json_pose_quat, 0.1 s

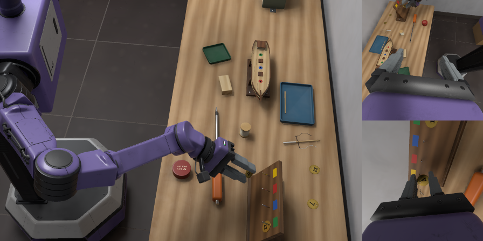R 675 -357 122, 84 -20 -50, -54 -25 -80, 31. L 492 201 329, 5 -78 -63, -99 6 -16, 94. Base. Camera 485 -959 1170, 1 60 -80, 100 -1 1
{"right": {"position": [0.675, -0.357, 0.122], "rotation": [0.229, -0.654, 0.568, -0.444], "gripper": 0.031}, "left": {"position": [0.492, 0.201, 0.329], "rotation": [0.261, 0.593, -0.680, 0.343], "gripper": 0.094}, "base": [0.000, 0.000, 0.000]}

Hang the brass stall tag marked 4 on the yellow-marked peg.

{"right": {"position": [0.693, -0.359, 0.112], "rotation": [0.245, -0.629, 0.585, -0.450], "gripper": 0.028}}
